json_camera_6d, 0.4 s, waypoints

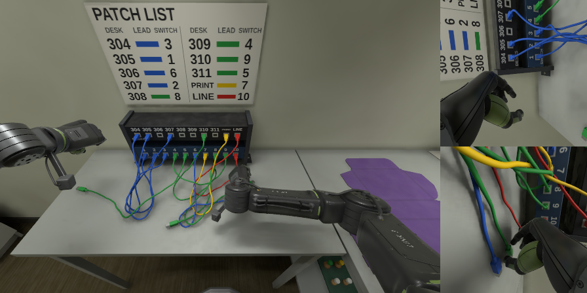R 108 144 643, 62 31 72, -46 -59 66, 14, tips 15 26 124, 15 67 125, 6 43 75, -10 40 66, -21 39 60. L -410 1 518, -55 24 80, -62 52 -58, 16, tips 15 -25 124, 15 -69 125, 6 -43 74, -10 -40 66, -22 -39 59. Base. Head 0 42. Camera 1350, 0 -75 -67
{"right": {"position": [0.108, 0.144, 0.643], "rotation": [-0.633, 0.741, 0.225, -0.460, -0.594, 0.660], "gripper": 0.014, "thumb": [0.015, 0.026, 0.124], "index": [0.015, 0.067, 0.125], "middle": [0.006, 0.043, 0.075], "ring": [-0.010, 0.040, 0.066], "little": [-0.021, 0.039, 0.060]}, "left": {"position": [-0.410, 0.001, 0.518], "rotation": [0.557, 0.818, 0.143, -0.621, 0.525, -0.582], "gripper": 0.016, "thumb": [0.015, -0.025, 0.124], "index": [0.015, -0.069, 0.125], "middle": [0.006, -0.043, 0.074], "ring": [-0.010, -0.040, 0.066], "little": [-0.022, -0.039, 0.059]}, "base": [0.000, 0.000, 0.000], "head": [0.000, 0.726]}

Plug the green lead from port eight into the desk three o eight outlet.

{"right": {"position": [0.108, 0.145, 0.644], "rotation": [-0.632, 0.741, 0.225, -0.460, -0.593, 0.661], "gripper": 0.009, "thumb": [0.015, 0.030, 0.124], "index": [0.015, 0.065, 0.125], "middle": [0.006, 0.043, 0.075], "ring": [-0.010, 0.041, 0.066], "little": [-0.021, 0.039, 0.059]}, "left": {"position": [-0.410, 0.001, 0.518], "rotation": [0.556, 0.819, 0.141, -0.622, 0.523, -0.582], "gripper": 0.015, "thumb": [0.015, -0.025, 0.124], "index": [0.015, -0.068, 0.125], "middle": [0.006, -0.043, 0.073], "ring": [-0.010, -0.040, 0.065], "little": [-0.021, -0.039, 0.059]}, "base": [0.000, 0.000, 0.000], "head": [0.000, 0.726]}
